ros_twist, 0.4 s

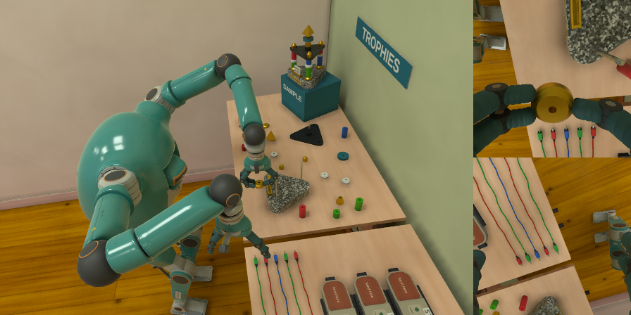R 432 -382 307, 0 1 -100, -99 14 0, 126, tips 0 -75 146, 12 74 147, -12 74 147. L 461 -30 176, 0 0 -100, 100 3 0, 30, tips 0 25 129, 12 -22 131, -12 -21 131. Base. Camera 560 -848 1056, -15 73 -66, 99 10 -11

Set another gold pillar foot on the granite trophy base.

right_twist: {linear: {x: 0.000, y: 0.000, z: 0.000}, angular: {x: 0.00, y: 0.00, z: 0.00}}
right_gripper: {position: 0.126}
right_thumb: {thumb_x: 0.000, thumb_y: 0.000, thumb_z: 0.000}
right_index: {index_x: 0.000, index_y: 0.000, index_z: 0.000}
right_middle: {middle_x: 0.000, middle_y: 0.000, middle_z: 0.000}
left_twist: {linear: {x: 0.151, y: 0.040, z: 0.019}, angular: {x: 0.00, y: 0.01, z: 0.94}}
left_gripper: {position: 0.015}
left_thumb: {thumb_x: 0.000, thumb_y: 0.000, thumb_z: 0.000}
left_index: {index_x: 0.000, index_y: 0.000, index_z: 0.000}
left_middle: {middle_x: 0.000, middle_y: 0.000, middle_z: 0.000}
cmd_vel: {linear: {x: 0.000, y: 0.000}, angular: {z: 0.000}}
